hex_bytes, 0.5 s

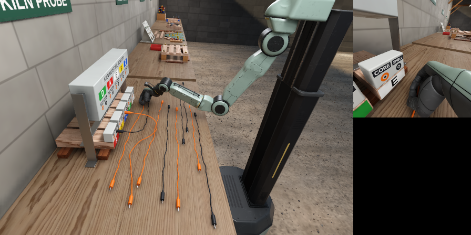R -206 622 1139, -53 84 -14, -25 0 97, 0, tips 22 48 128, 26 60 130, 9 53 79, -13 51 70. Base. Camera 622, 3 53 85, 100 -6 0

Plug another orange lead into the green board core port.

8387FF7AA800800800FF77E47068857CB9138867FA80D83C7FE7E6849800800800
